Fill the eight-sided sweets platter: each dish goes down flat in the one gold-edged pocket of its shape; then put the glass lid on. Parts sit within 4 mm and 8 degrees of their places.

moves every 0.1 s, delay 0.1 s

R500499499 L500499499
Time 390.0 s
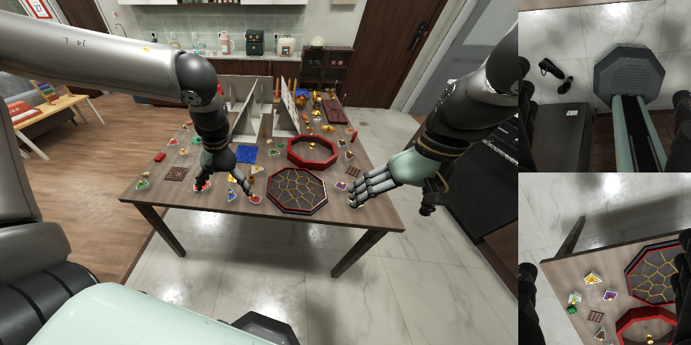C544 R573580310499600500404499528126t500425645i523574647m500574647r477574647e614495248 L473598336500600499596500472126t500576645i523426647m500426647r477426647e405504312 E516544

Li500498499r500498499
Li500490495r500490495
Li500486493r500486493
Li500480489r500480489
Li500484491r500484491
Li500487491r500487491
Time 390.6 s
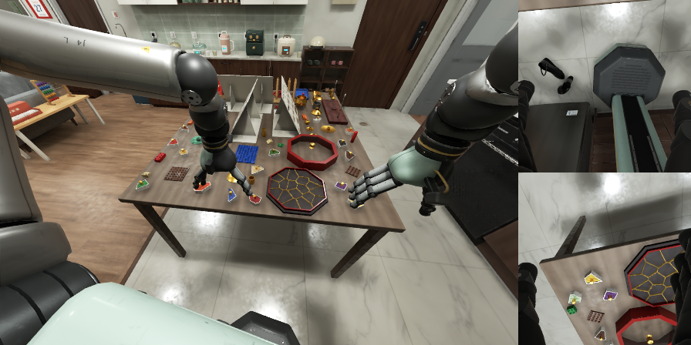C544 R573580310499600500404499528126t500425645i523574647m500574647r477574647e614495248 L473598336500600499596500472126t500576645i523413640m500426647r477413640e405504312 E516544

Li500491492r500491492
hold
hold
Ri500503499r500503499
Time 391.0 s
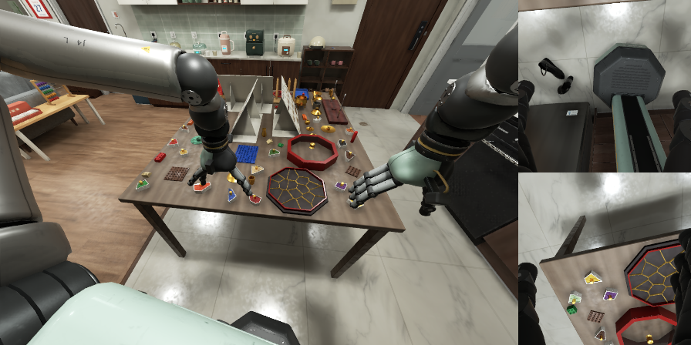C544 R573580310499600500404499528126t500425645i523574647m500574647r477574647e614495248 L473598336500600499596500472126t500576645i523400631m500426647r477400631e405504312 E516544

Ri500511495r500511495 Li500499500r500499500
Ri500517491r500517491
Ri500520489r500520489
hold
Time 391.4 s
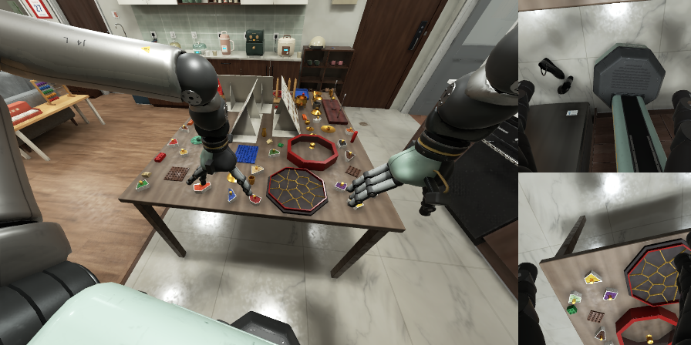C544 R573580310499600500404499528126t500425645i523582643m500574647r477582643e614495248 L473598336500600499596500472126t500576645i523397629m500426647r477397629e405504312 E516544

Ri500513490r500513490
Ri500507494r500507494
Ri500504497r500504497
Ri500505496r500505496
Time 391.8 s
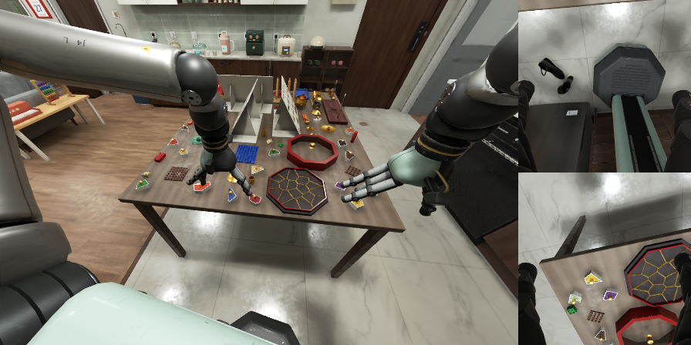C544 R573580310499600500404499528126t500424645i523598633m500574647r477598633e614495248 L473598336500600499596500472126t500576645i523398629m500426647r477398629e405504312 E516544

Rt500504500m500496500 Lt500496500m500504500
Rt500507500m500493500 L500498499t500493500m500507500
R500498499t500510500m500490500 Lt500490500m500510500
Rt500511500m500490500 Lt500489500m500511500
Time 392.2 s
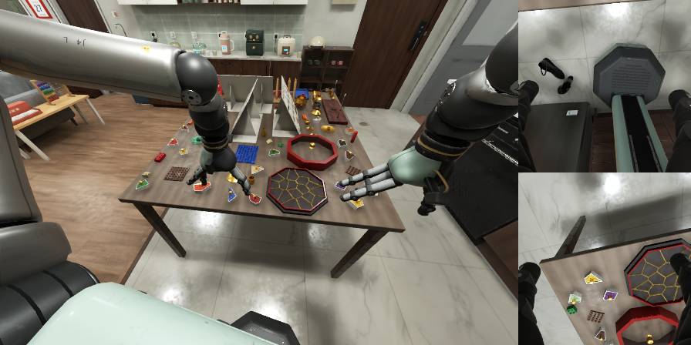C544 R573580310499600500404499528121t500429645i523601631m500568647r477601631e614495248 L473597336500600499596500472122t500571645i523398629m500431647r477398629e405504312 E516544

Rt500510500m500489500 Lt500491500m500511500
Rt500508500m500489500 Lt500492500m500511500
Rt500506499m500489499 Lt500494500m500511500
Rt500506499m500489499 Lt500494500m500511500
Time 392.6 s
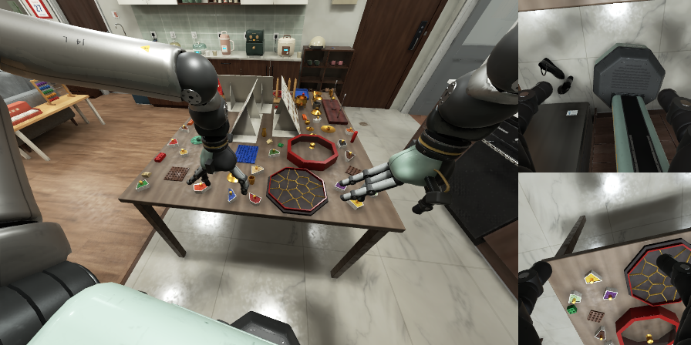C544 R573579310499600500404499528098t500440646i523601631m500555647r477601631e614495247 L473597336500600499596500472098t500560646i523398629m500445647r477398629e405504312 E516544

R499499498t500506500m500489500 L499499498t500494499m500511500
R499499497t500507500m500489500 Lt500493499m500511500
Rt500508500m500488500 L500499498t500492499m500511500
Rt500509500m500488500 L500499498t500491500m500512500
